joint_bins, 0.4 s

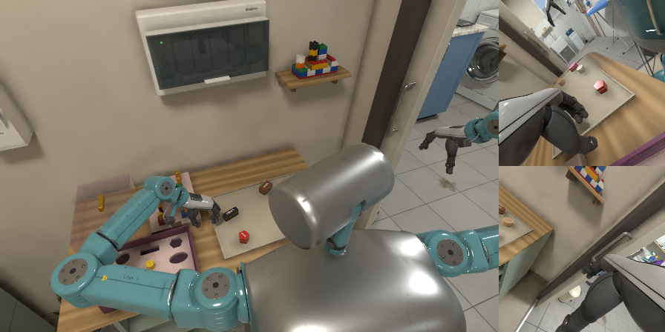R joints 133 96 -73 115 94 -97 20, 398 -463 256, 0 0 -100, 100 0 0, 96, tips 15 -12 123, 21 106 124, 4 106 125. L joints 100 76 -82 116 114 -65 -41, 453 266 72, 0 1 -100, -24 97 1, 37, tips 15 -21 125, 24 -73 125, 6 -73 125. Torso joints 178. Base. Camera -146 208 826, 74 -12 -66, -19 -98 -3

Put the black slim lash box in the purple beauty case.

129 127 129 128 129 126 128 255 128 128 128 128 128 128 128 128 128 138 83 114 123 80 153 213 98 128 128 128 128 128 128 128 128 128 126 128 128 128
